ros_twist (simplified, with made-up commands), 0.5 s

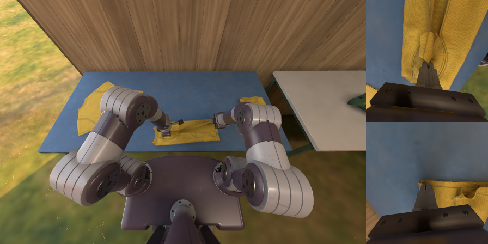R 422 -216 30, 41 4 -91, -91 -9 -41, 2. L 347 97 44, 25 1 -97, -96 -10 -25, 4. Base. Head 0 60. Camera 8 -1 751, 50 0 -87, 0 -100 0

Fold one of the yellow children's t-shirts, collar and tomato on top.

right_twist: {linear: {x: -0.001, y: -0.001, z: -0.004}, angular: {x: 0.00, y: 0.00, z: 0.00}}
right_gripper: {position: 0.003}
left_twist: {linear: {x: 0.000, y: 0.000, z: -0.014}, angular: {x: 0.00, y: -0.01, z: -0.01}}
left_gripper: {position: 0.000}
cmd_vel: {linear: {x: 0.000, y: 0.000}, angular: {z: 0.000}}
head: {pan: 0.00, tilt: 0.00}
